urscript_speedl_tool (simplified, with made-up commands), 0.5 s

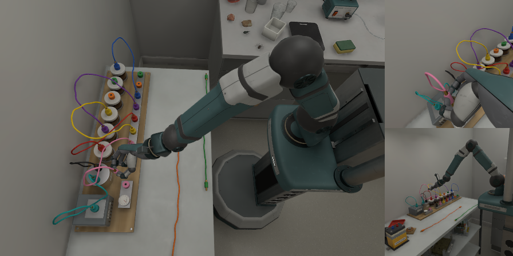R -198 735 190, -50 48 -72, -65 34 68, 3, tips 18 33 107, 19 56 109, 7 45 62. Base. Camera 994, 5 90 44, 100 -6 0

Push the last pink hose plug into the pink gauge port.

speedl(in_tool([-0.182, 0.093, 0.113, -0.13, 0.35, -0.74]), a=5)
rq_move(255)
set_thumb([0.000, 0.000, 0.000])
set_index([0.000, 0.000, 0.000])
set_middle([0.000, 0.000, 0.000])
set_base([0.000, 0.000, 0.000])
